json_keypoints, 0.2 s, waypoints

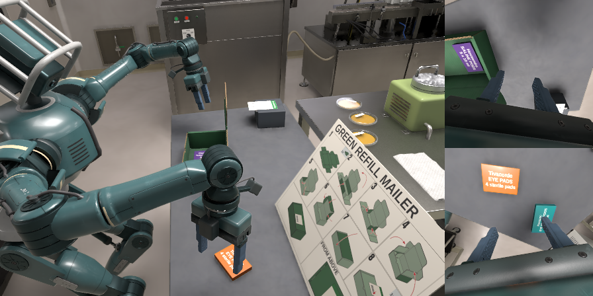R 515 -432 115, -8 -12 -99, 75 -66 2, 80. L 497 237 142, 19 -9 -98, 40 92 -1, 52. Base. Camera 522 -849 648, 2 84 -55, 100 -6 -5
{"right": {"points": [524.9, -417.8, 233.6, 477.7, -399.2, 113.9, 552.6, -464.9, 115.7]}, "left": {"points": [474.3, 248.1, 259.0, 511.7, 270.2, 141.5, 483.2, 204.2, 142.1]}, "base": [0.0, 0.0, 0.000]}

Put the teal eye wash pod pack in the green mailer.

{"right": {"points": [538.5, -504.9, 197.1, 497.2, -475.0, 77.6, 555.0, -556.1, 78.8]}, "left": {"points": [474.6, 248.1, 258.4, 512.0, 270.2, 140.9, 483.5, 204.2, 141.4]}, "base": [0.0, -0.3, 0.000]}
